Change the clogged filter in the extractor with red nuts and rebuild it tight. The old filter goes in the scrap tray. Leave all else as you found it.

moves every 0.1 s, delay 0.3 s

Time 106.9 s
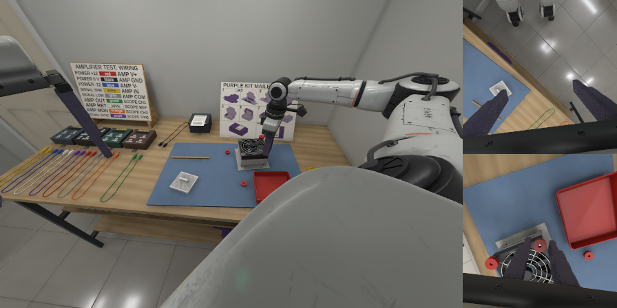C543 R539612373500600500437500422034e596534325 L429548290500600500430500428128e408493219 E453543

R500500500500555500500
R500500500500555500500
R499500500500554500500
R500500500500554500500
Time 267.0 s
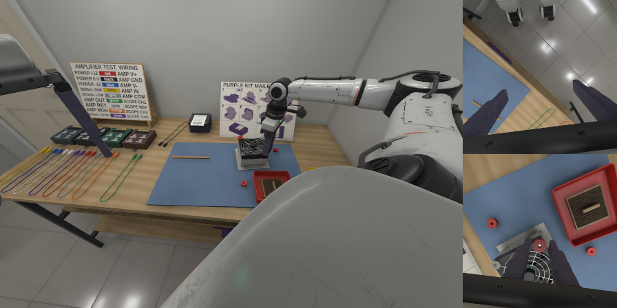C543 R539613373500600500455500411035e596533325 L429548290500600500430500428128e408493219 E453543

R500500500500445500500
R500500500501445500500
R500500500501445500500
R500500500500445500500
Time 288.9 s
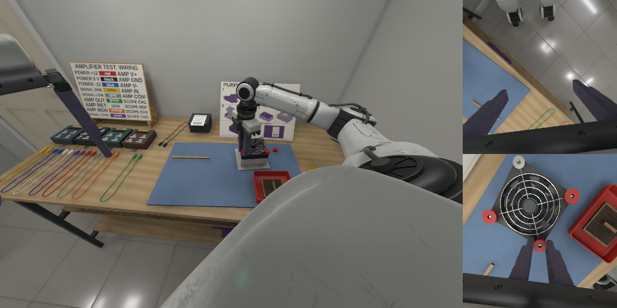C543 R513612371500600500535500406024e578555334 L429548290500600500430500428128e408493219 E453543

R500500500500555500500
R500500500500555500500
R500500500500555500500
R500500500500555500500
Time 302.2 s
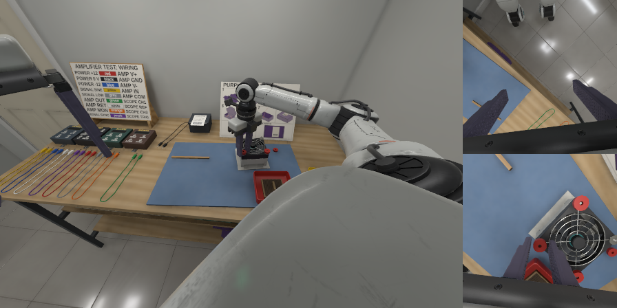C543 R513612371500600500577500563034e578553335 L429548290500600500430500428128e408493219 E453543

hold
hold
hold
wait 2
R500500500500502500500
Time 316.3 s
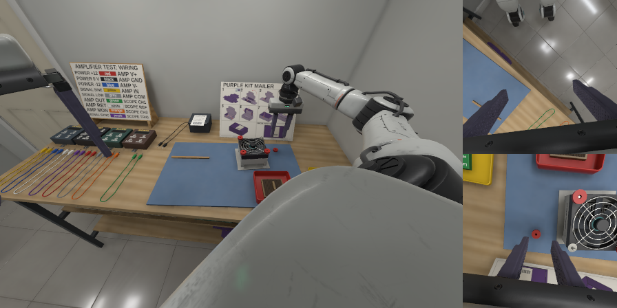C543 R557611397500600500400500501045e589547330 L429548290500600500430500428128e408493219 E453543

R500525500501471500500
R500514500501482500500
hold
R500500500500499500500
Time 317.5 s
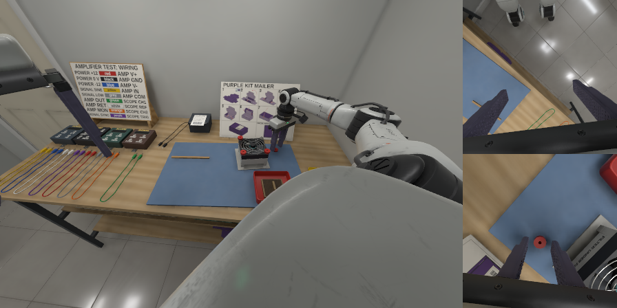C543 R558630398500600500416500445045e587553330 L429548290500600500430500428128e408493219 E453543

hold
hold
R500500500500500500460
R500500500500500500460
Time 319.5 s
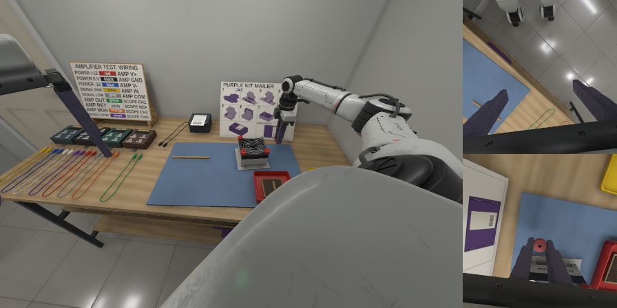C543 R558615398500600500509500400023e589547330 L429548290500600500430500428128e408493219 E453543

R465499501500450500500
R471503501500450500500
R481508501500450500500
R489512501500453501500
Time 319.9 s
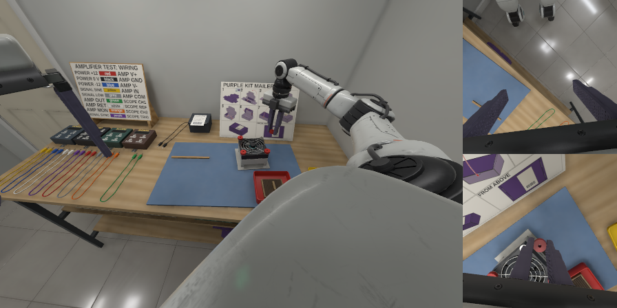C543 R547604399501600500576500435023e582550334 L429548290500600500430500428128e408493219 E453543

R495509500500471501500
R499503500500490500500
hold
hold
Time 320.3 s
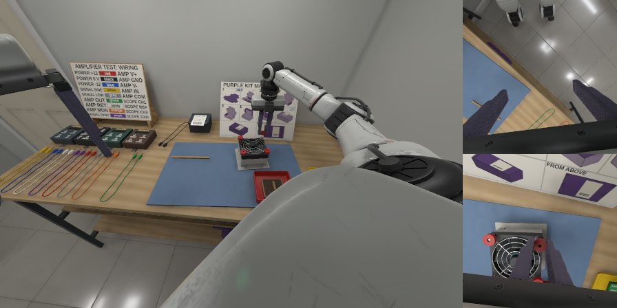C543 R538607399500600500600500503023e576553336 L429548290500600500430500428128e408493219 E453543

R501502499
R501504499
R501505499
R500506499
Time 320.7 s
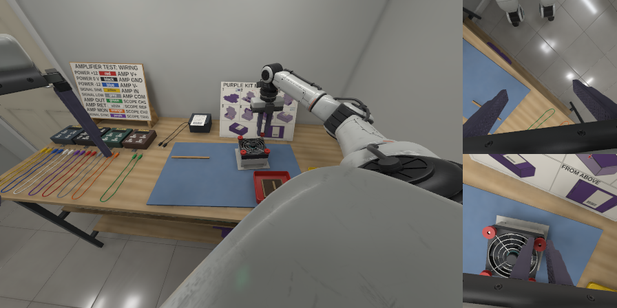C543 R537608399500600500599500512023e576553336 L429548290500600500430500428128e408493219 E453543

R500507499
R500509499
hold
R500505499499502500500
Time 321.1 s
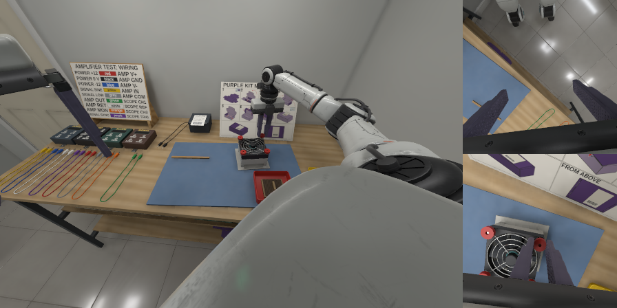C543 R538609399500600501599500512023e577553336 L429548290500600500430500428128e408493219 E453543

R500505499499511500500
R500505499499523500500
R500505499499537500500e500500500
R500505499499548500500
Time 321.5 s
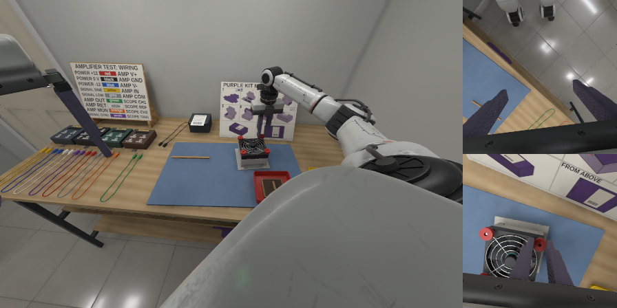C543 R538611399500600501599500511023e577554336 L429548290500600500430500428128e408493219 E453543

R500505499499553500500
R500505499499554500500
R500505499499555500500
R500505499499555501500
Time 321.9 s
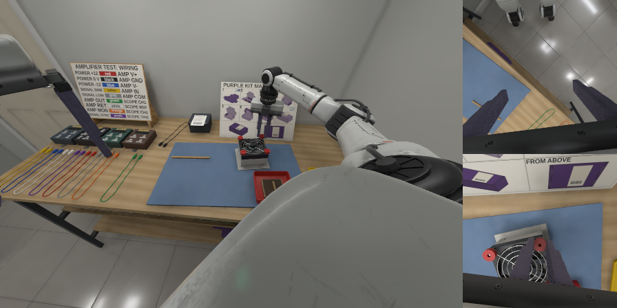C543 R538611400500600501592500460023e577554336 L429548290500600500430500428128e408493219 E453543

R500505499500554501500
R500505499500554500500
R500505499499554500500
R500505499499554500500
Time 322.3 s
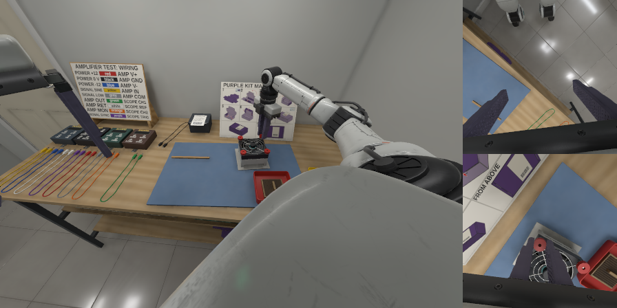C543 R538611399500600500533500406023e576556336 L429548290500600500430500428128e408493219 E453543

R500505499499554500500
R500505499499554500500e500502499
R500505499500555500500e500503499
R500505499500555500500e499505499
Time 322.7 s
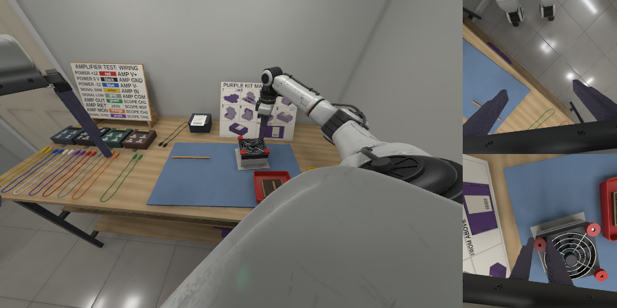C543 R538611399500600501454501411023e575557336 L429548290500600500430500428128e408493219 E453543

R500505499499554501500
R500505499499554501500
R500505499500554500500
R500505499500554500500
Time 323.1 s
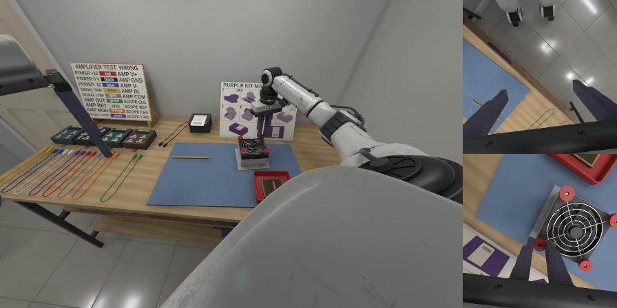C543 R538611399500600501404501473023e575559335 L429548290500600500430500428128e408493219 E453543

R500505499499554501500
R500505499499555501500
R500505499500555500500
R500505499500554500500
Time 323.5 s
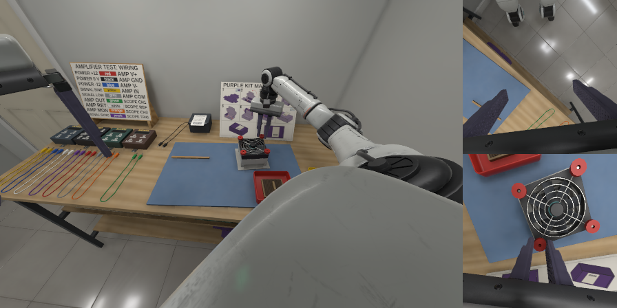C543 R538611399500600501414500551023e573561335 L429548290500600500430500428128e408493219 E453543

R500505499500554500500e501502499
R500505499500552500500e502500499
R500505499500543500500e500503499
R500505499500531500500e499505499
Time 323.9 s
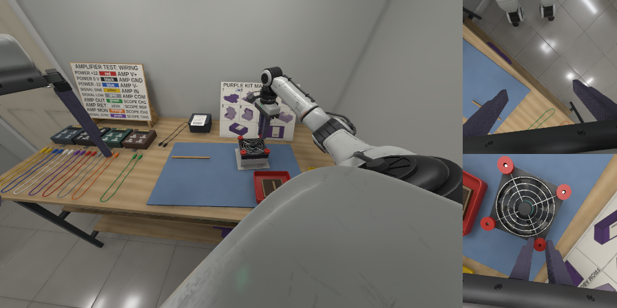C543 R538611399500600500478500598023e571564335 L429548290500600500430500428128e408493219 E453543

R500505499500517500500
hold
hold
R500504499
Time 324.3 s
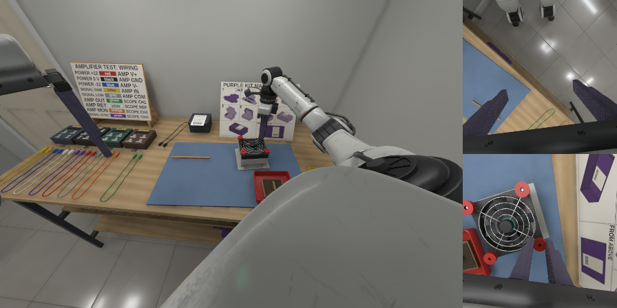C543 R538611399500600500541500591023e571564335 L429548290500600500430500428128e408493219 E453543

hold
hold
R500503499
hold
hold
R500502499
hold
hold
R500501499
hold
R500500499
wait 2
R500499499
hold
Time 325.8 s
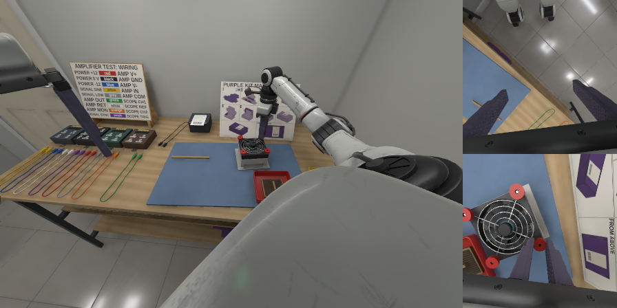C543 R538611399500600501545499589023e571564335 L429548290500600500430500428128e408492219 E453543

R500498499
hold
R500497499
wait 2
R500496499
hold
R500495499
hold
R500495499500497500500
R500494500500478501500
R500494500499458501500
R500494500499450500500
R500494500500448500500
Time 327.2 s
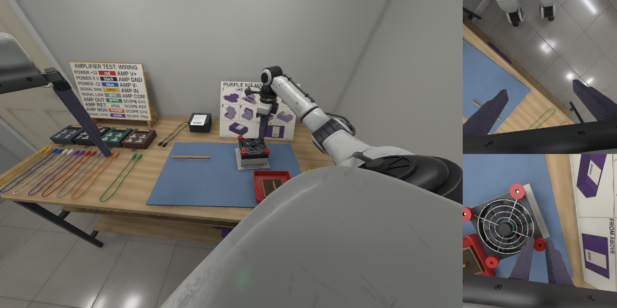C543 R538610399501600500544499590023e571564334 L429548290500600500430500428128e408492219 E453543

R501494500500448501500
R501494500500448501500
R501494500500448500500
R501494500500448500500
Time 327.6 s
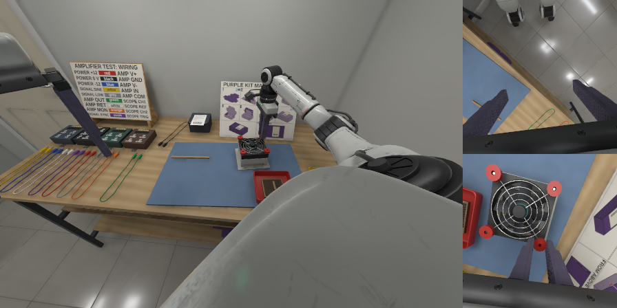C543 R538610399501600500475500597023e572562335 L429548290500600500430500428128e408492218 E453543

R501494500500448500500
R501494500501448500500
R501494501501448500500
R501494501500448500500
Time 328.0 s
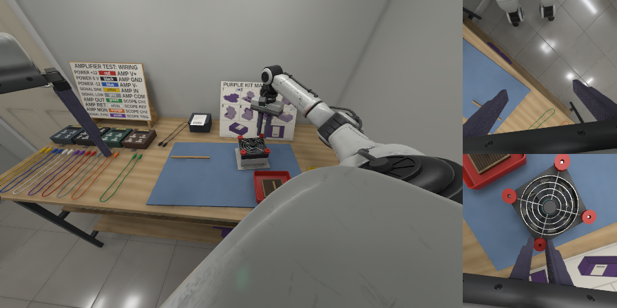C543 R538610399500600499413500550023e574559335 L429548290500600500430500428128e408492219 E453543

R501493501500448500500
R500493500500448501500
R501494500500448501500
R501494500500448500500
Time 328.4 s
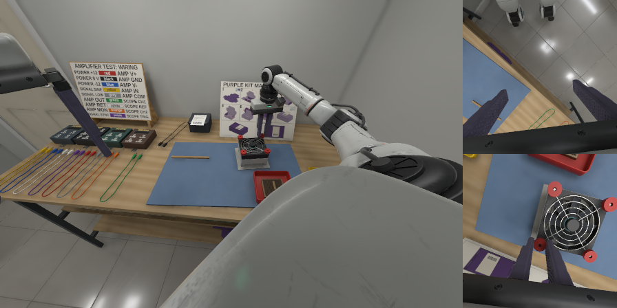C543 R538610399500600500404500473023e575557335 L429548290500600500430500428128e408492219 E453543

R500494500500448500500
R500494500500447501500e503491501
R501494500500447501500
R500494500500448501500
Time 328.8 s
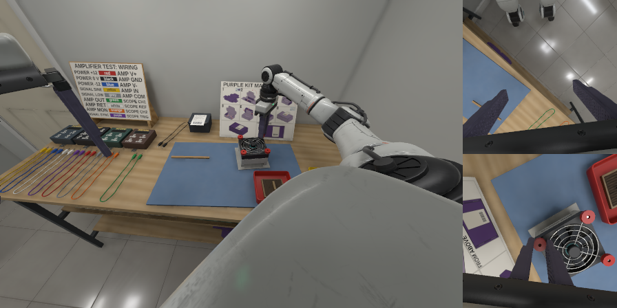C543 R538609399501600500452500412023e575556335 L429548290500600500430500428128e408492219 E453543

R500495501500448500500
R500496501500448500500
R500496500500448500500
R501495500500448501500
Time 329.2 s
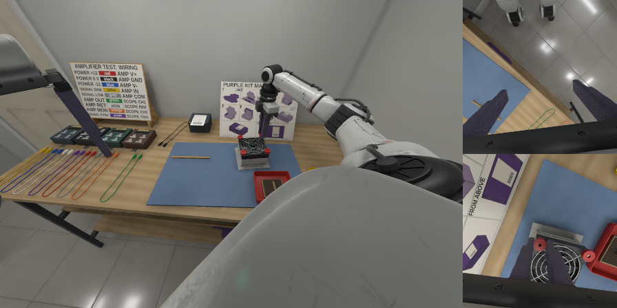C543 R538609399500600500530500404023e576554335 L429548290500600500430500428128e408493219 E453543

R501496500500448501500
R501496500500451500500
R500496500501470500500
R500496500501490501500
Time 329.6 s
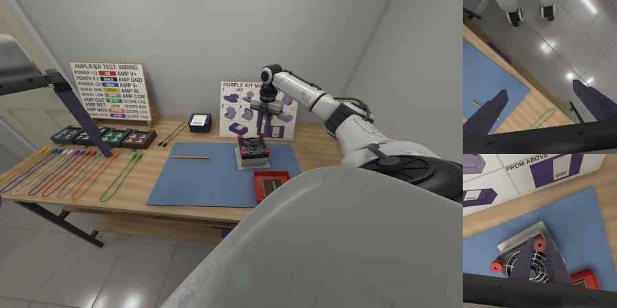C543 R537609399500600500589500454023e576553336 L429548290500600500430500428128e408493219 E453543

R500496500500498501500
hold
hold
R501498499
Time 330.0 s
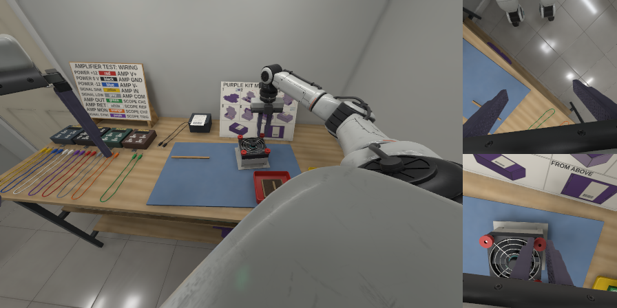C543 R538609399501600500600499499023e577552336 L429548290500600500430500428128e408493219 E453543

R501500498
R501502498
R501504498
R501505497
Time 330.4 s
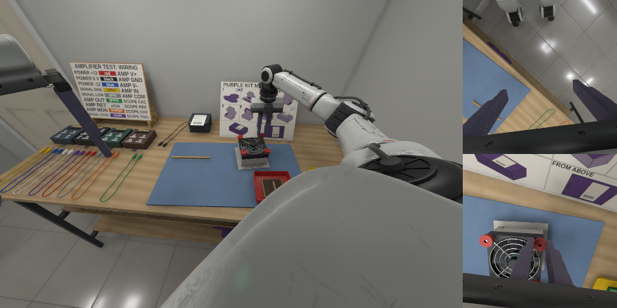C543 R538609399500600500600500500023e576552336 L429548290500600500430500428128e408493218 E453543

R500505496
R500505496
R500505496499503500500
R500505496499517500500
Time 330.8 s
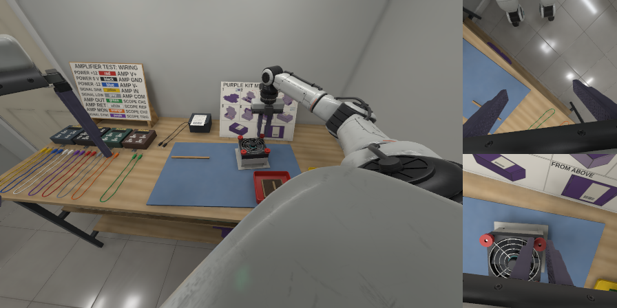C543 R538610400500600501600500500023e577553335 L429548290500600500430500428128e408493219 E453543

R500505496499532500500
R500505496498544500500
R500505496498552500500
R500505496498555500500
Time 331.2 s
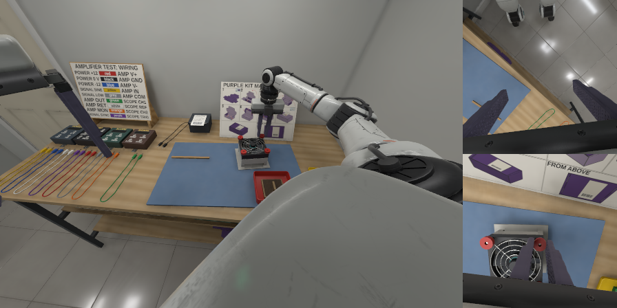C543 R538610400500600502599501489023e577553336 L429548290500600500430500428128e408493219 E453543

R500505496498556500500
R499505496499556501500e502501499
R499505496499555501500
R500505496498555501500
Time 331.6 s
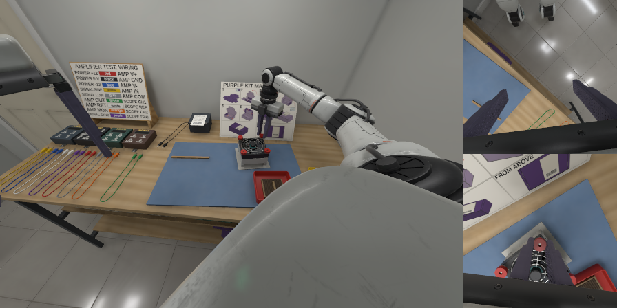C543 R538610400500600501567501425023e577554336 L429548290500600500430500428128e408493219 E453543

R500505496498556500500
R500505496498556500500
R500505496498556500500
R500505496498556500500
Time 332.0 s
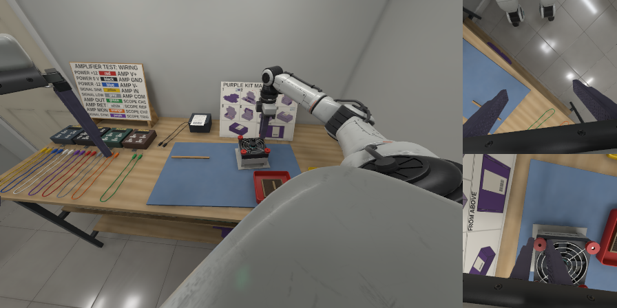C543 R538610400500600502489502401023e577554335 L429548290500600500430500428128e408493219 E453543

R499505496498555501500
R499505496498555501500
R500505496498556501500
R500505496498556501500
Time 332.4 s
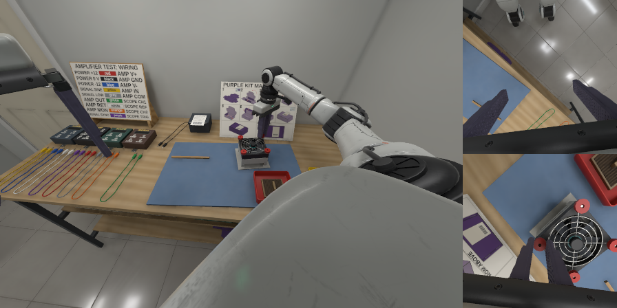C543 R538610400500600502419501442023e576556335 L429548290500600500430500428128e408492219 E453543

R500505496498555501500e499504499
R500504496499555501500e499505499
R500504496499556501500e498507499
R500504496499556501500e498507499
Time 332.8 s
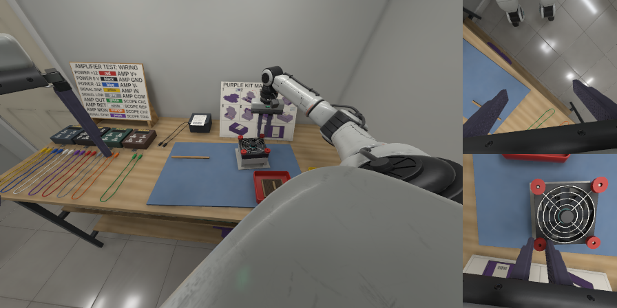C543 R538610400500600501402500521023e575558335 L429548290500600500430500428128e408493219 E453543

R500504496499556501500e497506500
R500504496499556501500e497506500
R500504496499554500500e496507499
R500504496498549500500e496507499
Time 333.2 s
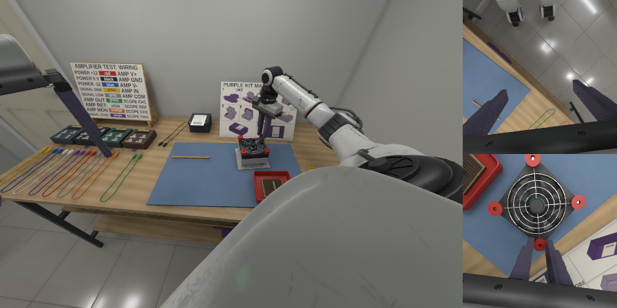C543 R538611400500600501449499586023e574560335 L429548290500600500430500428128e408493219 E453543

R500504496498540500500
R500504496499524500500
hold
hold
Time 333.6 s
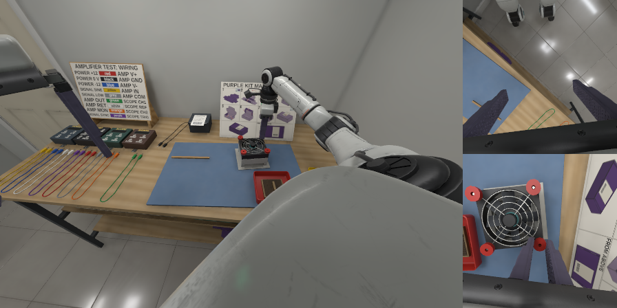C543 R538611400500600501526499597023e572563335 L429548290500600500430500428128e408493219 E453543

hold
R500502498
R500500499
R500499499
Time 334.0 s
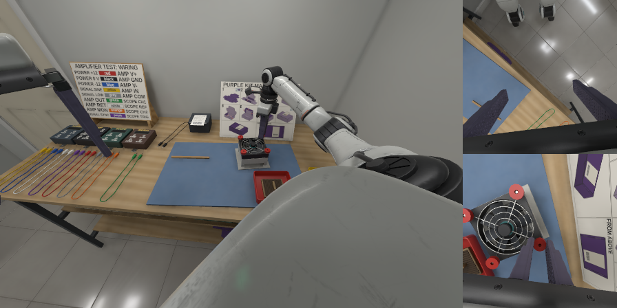C543 R538610400500600502545498589023e572563335 L429548290500600500430500428128e408492219 E453543

hold
hold
R500499499499500500511
hold
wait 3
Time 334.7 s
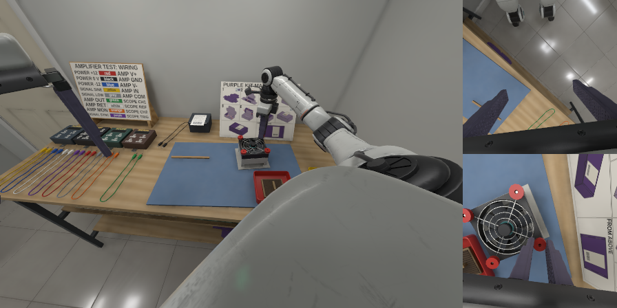C543 R538610400500600501545499589023e571563335 L429548290500600500430500428128e408492219 E453543

hold
R500502500499494500500
R500504500500483500500
R500504501500470500500
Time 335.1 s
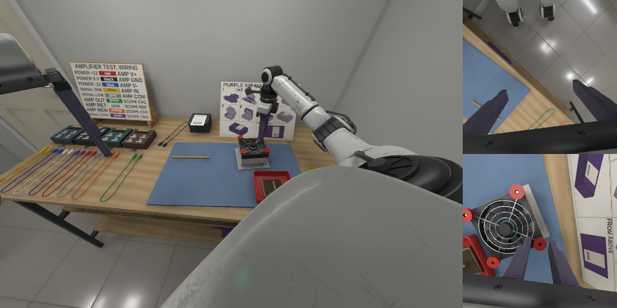C543 R538610400500600501545499589034e571563335 L429548290500600500430500428128e408492219 E453543

R500502501500457500500
R500500500500449500500
R500500500500446500500
R500500500500446500500
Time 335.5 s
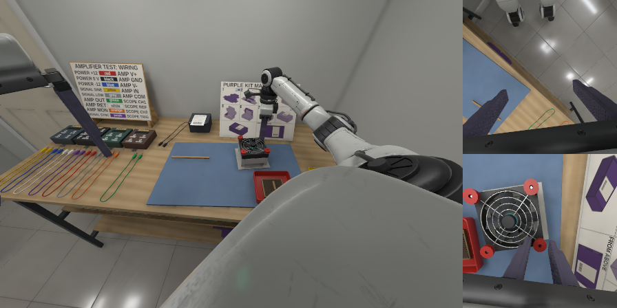C543 R538611400500600500503500600034e571562335 L429548290500600500430500428128e408492219 E453543

R500500500500446500500
R500500500500446500500
R500500500500447500500
R500500500500447500500
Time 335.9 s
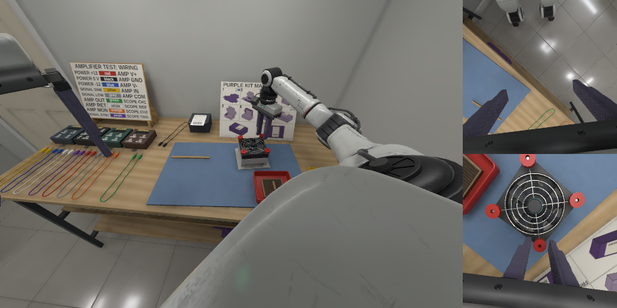C543 R538612400500600500437500577034e573560335 L429548290500600500430500428128e408492219 E453543

R500500500500446500500
R500500500500446500500
R500500500500446500500
R500500500500446500500e503492501
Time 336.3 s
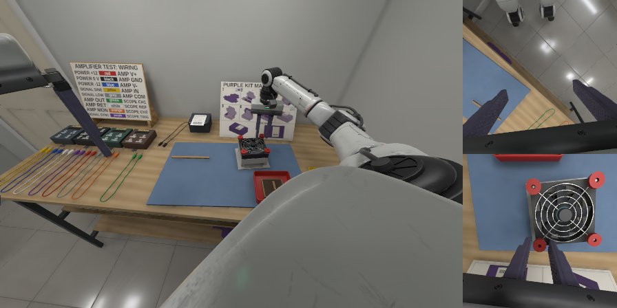C543 R538612400500600500400500496034e574558336 L429548290500600500430500428128e408492219 E453543

R500500500500447500500
R501499500500447500500
R500500500500446500500
R500500500501446500500
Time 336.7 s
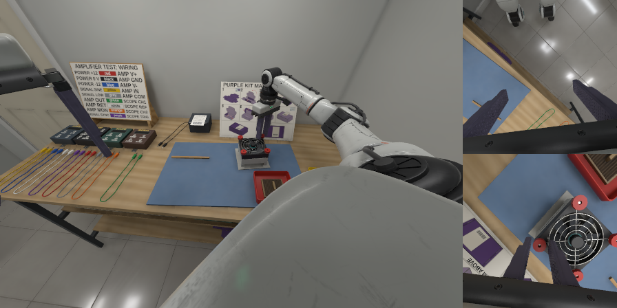C543 R538612400500600500427500432034e575556336 L429548290500600500430500428128e408492219 E453543

R500500500501446500500
R500500500500446500500
R500500500500447500500
R500500500500447499500
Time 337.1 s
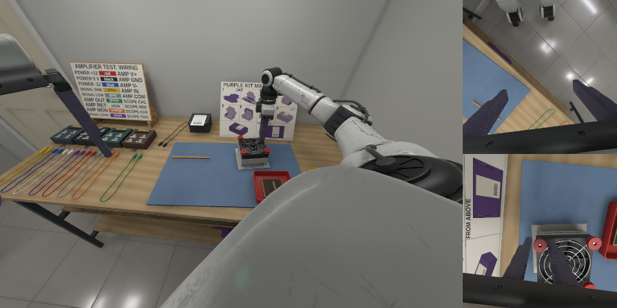C543 R538612400500600500500500400034e576555336 L429548290500600500430500428128e408493219 E453543

R500500500500446499500
R500500500500446500500
R500500500500446501500
R500500500500452500500
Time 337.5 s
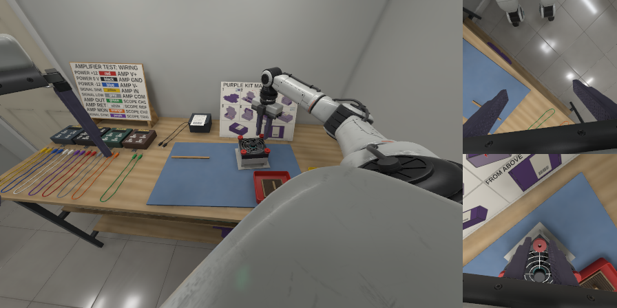C543 R538612400501600500580500440034e576554336 L429548290500600500430500428128e408493219 E453543

R500500500500463500500
R500500500500477500466
R500500500500490500500
hold
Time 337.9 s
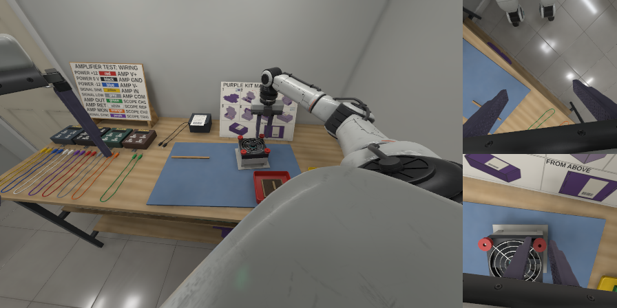C543 R538612400500600500600500500034e576553336 L429548290500600500430500428128e408493219 E453543

hold
hold
hold
R500500500500507500500
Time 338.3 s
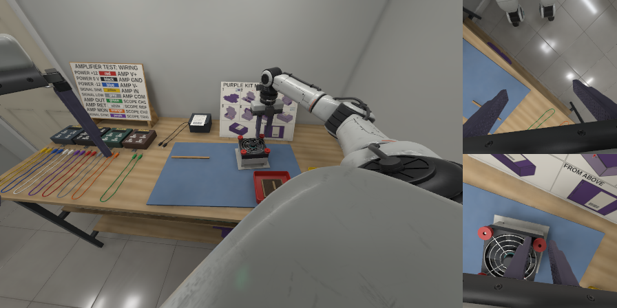C543 R538612400500600500599500515025e576553336 L429548290500600500430500428128e408493219 E453543

R500500500500518500500
R500500500500532500500
R500500500500545500500
R500500500500552500500
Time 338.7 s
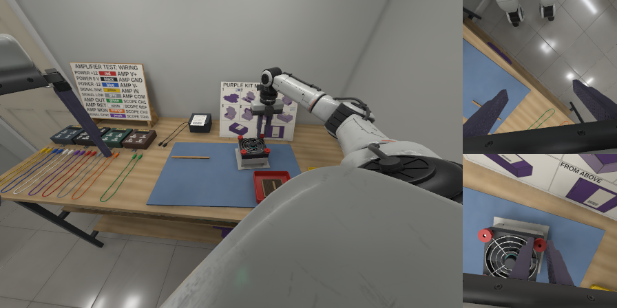C543 R538612400500600500600500507024e576553336 L429548290500600500430500428128e408493219 E453543

R500500500500554500500e500500500
R500500500500555500500
R500500500500555500500
R500500500500555500500
